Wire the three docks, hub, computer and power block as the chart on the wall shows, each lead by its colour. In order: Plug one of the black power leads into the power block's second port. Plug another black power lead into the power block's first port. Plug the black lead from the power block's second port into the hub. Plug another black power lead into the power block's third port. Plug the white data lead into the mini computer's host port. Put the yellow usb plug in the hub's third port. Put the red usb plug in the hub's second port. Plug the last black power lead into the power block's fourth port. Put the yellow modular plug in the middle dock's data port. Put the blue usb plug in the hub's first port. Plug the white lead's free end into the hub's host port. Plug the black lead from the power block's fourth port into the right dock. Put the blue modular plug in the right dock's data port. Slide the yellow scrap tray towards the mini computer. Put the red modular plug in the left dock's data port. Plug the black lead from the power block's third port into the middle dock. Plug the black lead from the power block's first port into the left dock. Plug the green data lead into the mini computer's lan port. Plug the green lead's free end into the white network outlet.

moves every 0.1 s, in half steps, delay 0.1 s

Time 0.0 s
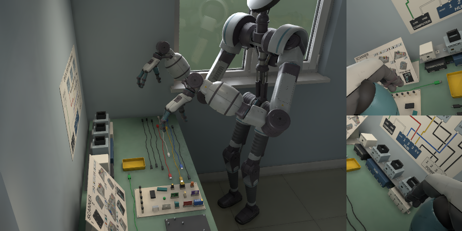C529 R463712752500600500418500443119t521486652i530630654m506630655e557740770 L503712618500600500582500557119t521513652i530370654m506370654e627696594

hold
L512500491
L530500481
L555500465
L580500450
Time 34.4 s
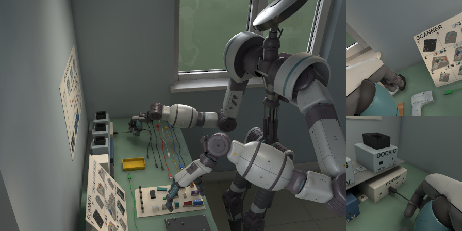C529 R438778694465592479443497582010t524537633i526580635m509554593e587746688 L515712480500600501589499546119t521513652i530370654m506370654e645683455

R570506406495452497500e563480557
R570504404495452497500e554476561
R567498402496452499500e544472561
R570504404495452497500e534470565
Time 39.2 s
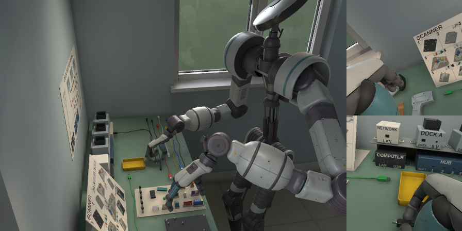C529 R476786633501591459400503505000t524544633i527572635m509554580e603736712 L515712480500600500589500546119t521514652i530370654m506370654e645683455

R480466524498512502500
R464462545499524504500e509508484
R453472566501534506500e514516465
R441480578502542510500e516524444
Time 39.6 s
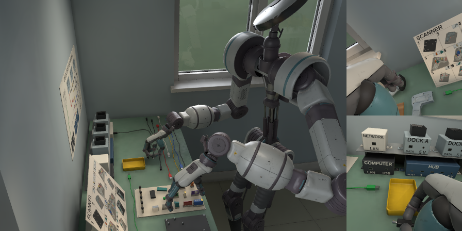C529 R471780640494591459401501517000t524544633i527572635m509556579e603736711 L515712480500600501589500546119t521513652i530370654m506370654e645683455

R438490583502546510500t501508496i502491495
R438498585504548509500t501510495i502489494e506532422
R438502585506550509500t501512494i502488493e488522445
R438502585506550511500t502514493i503486492e472514471
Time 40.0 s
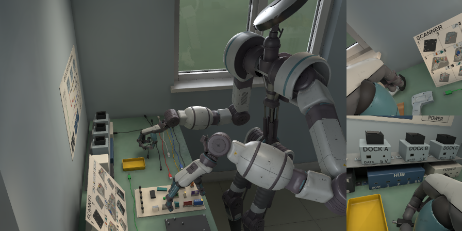C529 R458778657477590464412496546000t525544633i527572635m509556579e605741699 L515712480500600501589500546119t521514652i530370654m506370654e645683455

R434498585508550511500t502515492i503485491e463512474
R437504587508548509500t502516492i503484491e455512474
R434498583508548509500t502517491i504483490e444512470
R436500583510550508500e438516452
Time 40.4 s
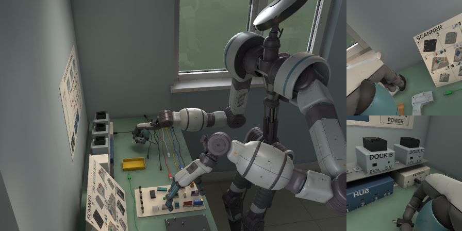C529 R444778675461589477432489573000t525544633i527571635m509556579e598744694 L515712480500600500589500546119t521514652i530370654m506370654e645683455

R436500581512550508500e430514450
R436500581511550506500e419506466
R434502581511550506500e409500470
R433510577511550504500e402500455
